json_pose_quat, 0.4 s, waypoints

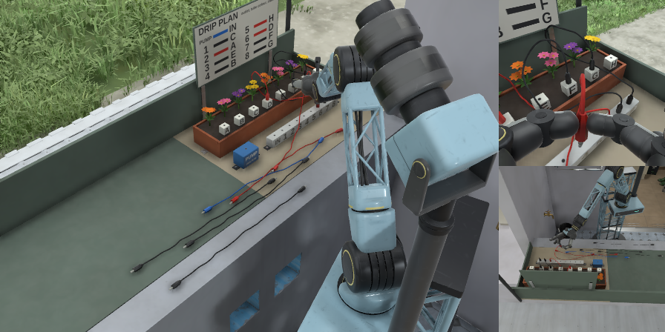R 558 -757 1132, 50 -73 -46, -84 -53 -6, 6, tips 0 -15 157, 30 103 173, 0 14 160, -30 94 176. Camera -88 957 2276, 36 -67 -65, -88 -47 0
{"arm": {"position": [0.558, -0.757, 1.132], "rotation": [0.228, 0.742, -0.425, 0.465], "gripper": 0.006, "thumb": [0.000, -0.015, 0.157], "index": [0.030, 0.103, 0.173], "middle": [0.000, 0.014, 0.160], "ring": [-0.030, 0.094, 0.176]}}

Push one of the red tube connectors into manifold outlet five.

{"arm": {"position": [0.574, -0.828, 1.026], "rotation": [0.277, 0.677, -0.313, 0.606], "gripper": 0.000, "thumb": [0.000, 0.000, 0.147], "index": [0.030, 0.108, 0.170], "middle": [0.000, -0.013, 0.142]}}
